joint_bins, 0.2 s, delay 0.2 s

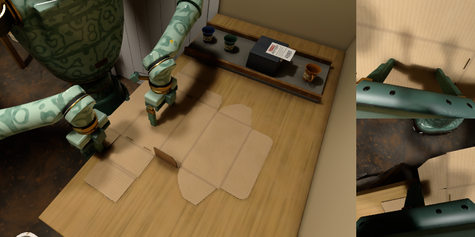R joints 70 52 -67 114 112 -117 85, 453 -241 14, -1 1 -100, -19 98 1, 0. L joints 102 6 -107 81 120 -87 109, 503 -11 15, 0 0 -100, -16 99 0, 99. Torso joints 267. Base. Camera 882 -355 669, -40 44 -81, 74 67 0

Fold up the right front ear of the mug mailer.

123 134 138 126 136 141 113 0 128 128 128 128 128 128 128 231 128 128 128 128
